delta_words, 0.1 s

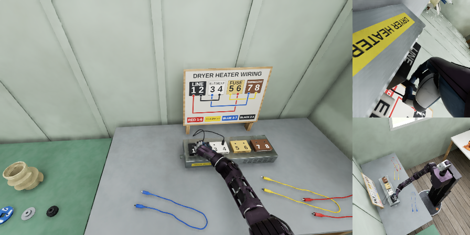R 125 610 498, 1 5 100, -100 -5 1, 2, tips 15 28 91, 16 47 92, 5 37 53, -9 36 47, -18 35 43. Base. Head -3 42. Camera 1538, 0 67 74, 100 0 0

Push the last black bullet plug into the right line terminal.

R right 1 down 2 tipaway 0 close 2t504515492i503485490m500500500r500500500l500500500 B500500500
